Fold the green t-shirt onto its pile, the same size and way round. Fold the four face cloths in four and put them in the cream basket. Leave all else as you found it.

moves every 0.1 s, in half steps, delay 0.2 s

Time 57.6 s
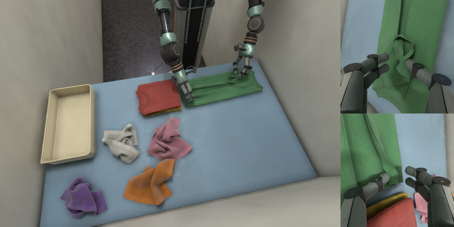C566 R527680352542571444507435424028t500477645i512522647m488522647e489598452 L594678387479572434470560574029t500524646i512477647m488478647e594590489

R494500519521498507500 L495500527519502503500
R494500519521496507500 L494500528521502503500
R495498518524496506500 L494498524521504503500
R495496513522496505500 L495498518519504503500
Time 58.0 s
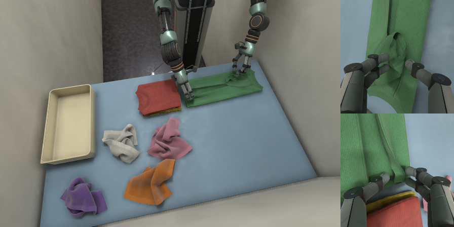C566 R526680356540581457512449415028t500477645i512522647m488522647e489598451 L593678392476580446470547583029t500523646i512478647m488478647e595589490

R496490511519496503500 L496490511516504504500
R497480510517498502500 L497482510512504502500
R498464508515498501500 L498468508511502501500
R499450506513498500500 L497458510511502501500
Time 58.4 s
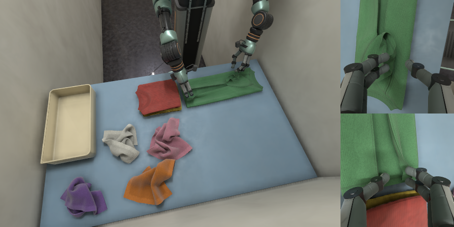C566 R525679359538588471516463408028t500477645i512522647m488522647e489599449 L592677396473586457472535589029t500523646i512478647m488478647e595589490

R499440506513496500500 L498448508511502504500
R500438504513496500500 L500446504510502503500
R499460502509498500500 L499466502506502501500
L500486500
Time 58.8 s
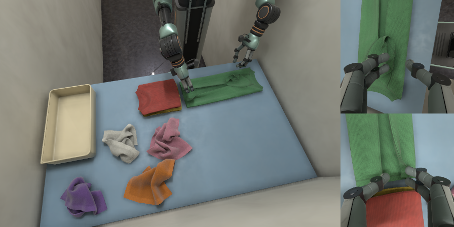C566 R525668361537591481518472406028t500477645i512522647m488522647e490599448 L592668398471589465473528592029t500523646i512478647m488478647e595588491

hold
hold
R497504514501498498500 L492502489503500504500m500501500
R495510527502496496500t500504499i500496499m500497499 L485504478504500505500t500496499i500503499m500504499
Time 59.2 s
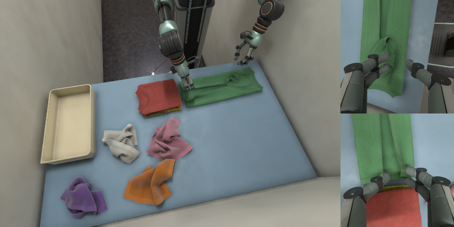C566 R525665361537591483518475405028t500477645i512522647m488522647e490599448 L592665398471590467473526593029t500523646i512478647m488478647e596588492

R493514533503496495500t500502500i500498500m500498500 L481504472504500505500t500498500i500502500m500502500
R494514531504496493500t500505499i500495499m500496499 L483504473506500506500t500495499i500504499m500504499
R493514533504496493500t500500501i500499500m500499500 L483502473506502506500t500501500i500499500m500501500
R493512533503494495500 L483504473506502506500t500501500i500500501m500499500
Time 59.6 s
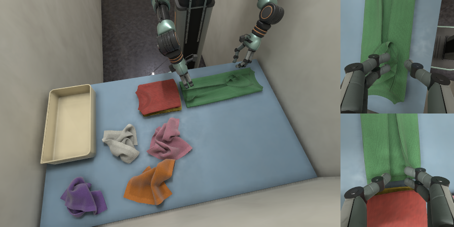C566 R524667366540590486520476405024t500479645i512520646m488520646e487598450 L589666393468589469472522593024t500521645i512480646m488480647e593591487

R493512533503494495500m500501501 L483504473506500506500m500499500
R494512531503496495500t500499500 L485504473506500506500
R493514533503496495500 L485502473504502505500
R494512531503496495500i500501500 L486502476504502505500i500500499
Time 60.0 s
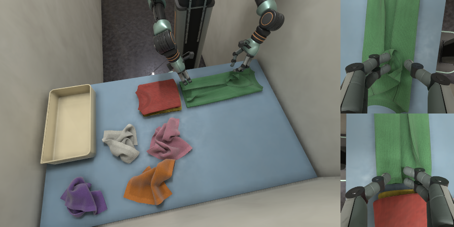C566 R522670373545589490522478405023t500479646i512519646m488520646e483597454 L585667387464589474472517595025t500521645i512479647m488480646e591595479

R496508520 L490502485
hold
hold
hold
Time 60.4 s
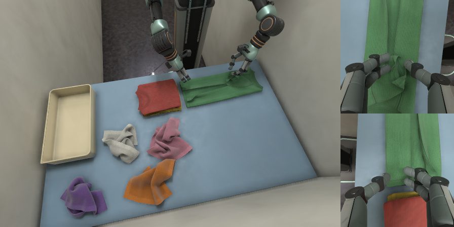C566 R521672378547588492524478405024t500479646i512520646m488520647e480595457 L583667383461589476473514595024t500521645i512480646m488480646e589597473

hold
hold
hold
L502500501
R500498500
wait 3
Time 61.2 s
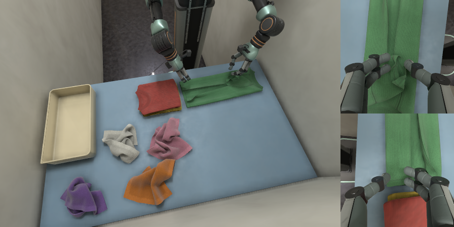C566 R521672378547588492524478405024t500479645i512520646m488520647e480595456 L583667383461589476473514595024t500521645i512480646m488480646e589597473

R501500498 L500498500
L501498498 B499500500
R502498496 L500498496 B497500499
R503498495 L501500494 B496500499
R502498492498498499500 L503500495500498500500 B495500499
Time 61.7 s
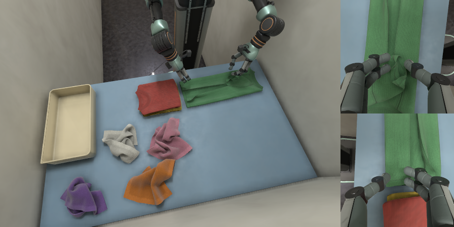C566 R522672378547588492524479405024t500479645i512520646m488520647e480596456 L583667383461589476473514595024t500521645i512480646m488480646e589597473

R503500490 L504498493 B495500499
R504500489 L505498491 B494500498
R505498487 L505500487 B493500498
R506498485 L506500485 B492499498
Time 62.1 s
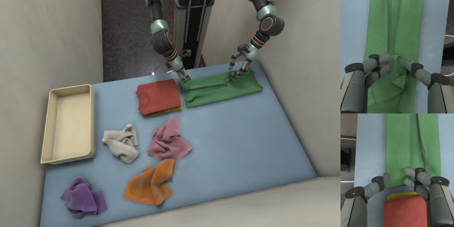C566 R522672378548588492524478406024t500479645i512520646m488520647e480596457 L583667383461589476472514595024t500521645i512480646m488480646e590598473

R507498483 L506498485 B491499498
R506500481500498500500 L506498485500498500500 B490499498
R506500481 L507498483 B489500498
R507498479 L509498480 B489500497
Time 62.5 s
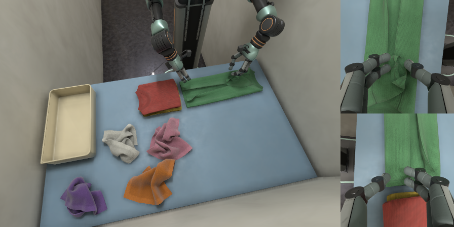C566 R522672377548588491524478405024t500479645i512520646m488520647e480598457 L583667383461589476473513595024t500521645i512480646m488480646e590599473

R511498476 L510498478 B488500497
R511498476500498500500 L510500478500498500500 B487500497
R510498474 L510500478 B486500497
R510498474 L510498478 B486499496
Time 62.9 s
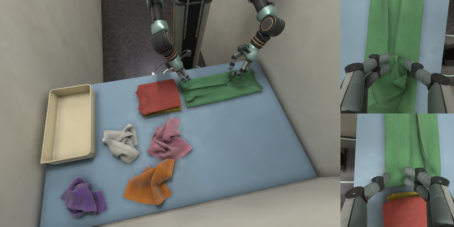C566 R522672377547588491524478405024t500479645i512520646m488520647e481599458 L583667383461589476473513595024t500521645i512480646m488480646e591600474

R510498474500498500500 L510498478500498500500 B486499496
R509498471 L509498475 B485499496
R509500471 L510498474 B484500496
R512498470 L511498472500498500500 B484500496
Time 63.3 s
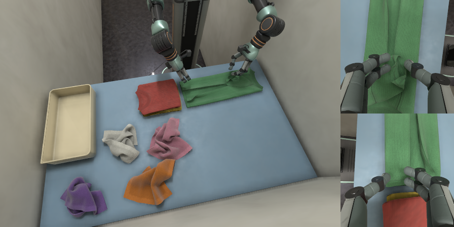C566 R522672378548588492524478406024t500479645i512520646m488520647e481601458 L583667383461589476472513595024t500521645i512480646m488480646e593602474

R512498470500498500500 L511498472 B484500496
R514498466 L513498473 B483499496
R511498467500498500500 L511498472498498499500 B483499496
R511498467 L512498470 B482499496
